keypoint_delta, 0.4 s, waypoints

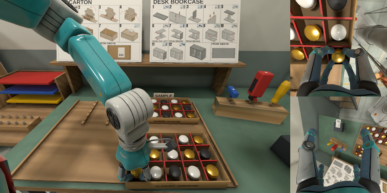R 287 -164 220, 42 91 -1, -72 34 60, 126, tips 0 -73 123, 72 0 123, 0 72 123, -72 0 123. L -26 354 176, 2 100 -1, 71 -1 -71, 29, tips 0 21 123, 23 0 123, 0 -22 123, -20 0 123. Base. Head 37 32. Camera 404, 0 53 85, 100 0 0

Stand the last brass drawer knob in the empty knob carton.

L499500500503500496497500502t500503500i502500500m500497500r498500500
